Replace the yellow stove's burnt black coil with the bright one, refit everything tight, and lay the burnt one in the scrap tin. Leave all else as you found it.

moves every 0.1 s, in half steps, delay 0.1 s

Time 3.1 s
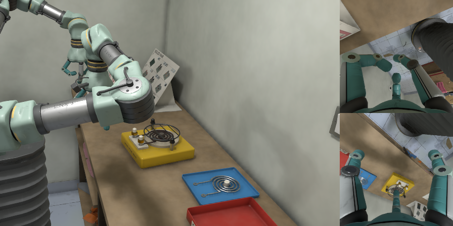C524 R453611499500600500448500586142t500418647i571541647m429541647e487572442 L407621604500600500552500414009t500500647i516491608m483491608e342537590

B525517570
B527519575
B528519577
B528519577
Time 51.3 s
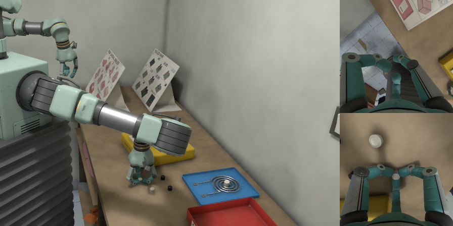C524 R486688516500600500402500521011t500485632i512506631m488506632e510606454 L391628639513597522595482523010t500499647i516491608m483491608e313576621

Rt500503498i496497497m505497497
R498496499t500501500i499500500m501500500
R498494499t500499500i501501500m499501500
R498492499t500497500i502502500m498501500
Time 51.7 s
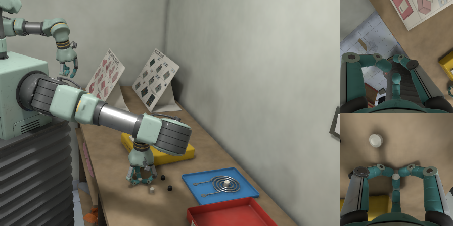C524 R486688516500600500402500521014t500484632i513507632m487507633e510605454 L391628639513597522595482523010t500499647i516491608m483491608e313576621

R498490499t500496499i503502499m497501499
R498486499t500495500i504503500m495502500
R497466501499498497500t500497500m496503500
R497440505499494497500i503502501
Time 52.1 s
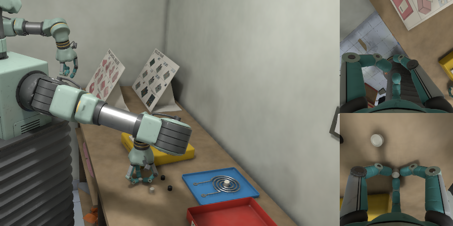C524 R486686516500600500402500521023t500480632i516509632m483509632e510605453 L391628639513597522595482523010t500499647i516491608m483491608e313576621

R501414522498486492500
R506402544498478487500e514472546
R511406570499470483500e518480579
R516420589498466480500e519480600
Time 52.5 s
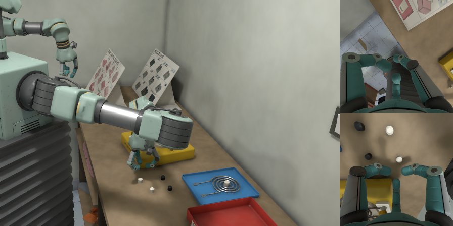C524 R488670523507600500401507509025t500479632i518510632m482510632e512600459 L391628639513597522595482523010t500499647i516491608m483491608e313576621

R518440605498464480500e515486614
R519454612501462479500e509482616 Le503494499
R519466615502460478500
R521470616505460477500
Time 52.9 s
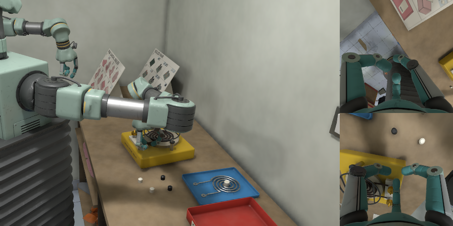C524 R492660543520598503403520485025t500479632i518510632m482510632e514597479 L391629639513597522595482523010t500499647i516491608m483491608e313575620

R521474616506462478500
R523476617508464479500
R522480614508468484500
R521488604507474485500
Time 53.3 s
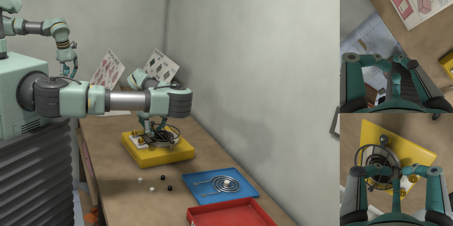C524 R497656565530595512413532464025t500479632i518510632m482510632e512594496 L391628639513597522595482523010t500499647i516491608m483491608e313575620

R515506575506482490500
R507524542504490493500
R502524515
hold
